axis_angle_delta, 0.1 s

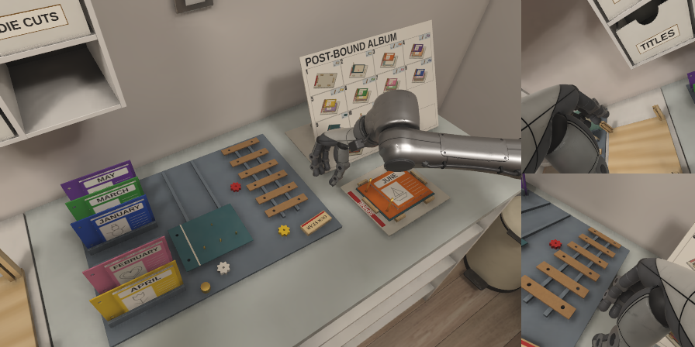R 487 -424 855, -3 21 -98, 94 -31 -10, 29, tips 15 28 134, 25 73 136, 6 74 135, -12 74 132. L 673 250 1166, 0 0 -100, -100 0 0, 104, tips 9 10 133, 25 -112 135, 7 -113 135, -11 -113 131. Base. Camera 280 118 1473, 40 -54 -74, -81 -59 0

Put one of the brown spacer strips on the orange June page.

right position: 2.0 3.9 -1.0; rotation: -0.93 -0.14 -0.33 9.2; gripper: 2.9; thumb: 0.0 0.1 0.0; middle: 0.0 0.0 0.0; ring: 0.0 0.0 0.0
left position: 0.0 0.0 0.0; rotation: -0.93 -0.36 -0.11 0.1
base: 0.0 0.0 0.0
